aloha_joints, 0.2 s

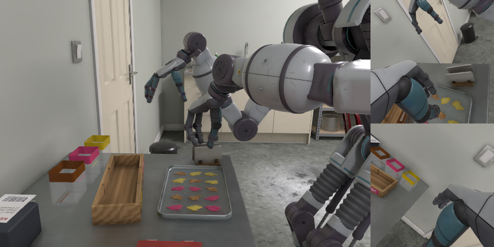R joints 52 8 -5 125 7 -115 9, 667 -189 209, 0 0 -100, 100 0 0, 119, tips 21 -14 152, 30 130 154, 6 130 155. L joints 86 64 -73 129 66 -55 14, 565 143 133, 0 0 -100, -61 79 0, 27, tips 21 -33 153, 30 -80 155, 6 -82 155. Torso joints 463. Base. Camera 713 1006 418, -10 -96 -26, -99 10 0
[1.495, 1.115, -1.267, 2.255, 1.159, -0.953, 0.240, 0.23, 0.021, -0.033, 0.153, 0.030, -0.080, 0.155, 0.006, -0.082, 0.155, 0.911, 0.136, -0.086, 2.188, 0.130, -2.005, 0.163, 1.00, 0.021, -0.014, 0.152, 0.030, 0.130, 0.154, 0.006, 0.130, 0.155, 0.463, 0.000, 0.000, 0.000]

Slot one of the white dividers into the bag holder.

[1.492, 1.069, -1.280, 2.242, 1.201, -0.947, 0.140, 0.14, 0.022, -0.039, 0.152, 0.030, -0.077, 0.154, 0.006, -0.080, 0.154, 0.911, 0.136, -0.085, 2.187, 0.131, -2.004, 0.163, 1.00, 0.021, -0.014, 0.152, 0.030, 0.130, 0.154, 0.006, 0.130, 0.155, 0.463, 0.000, 0.000, 0.000]
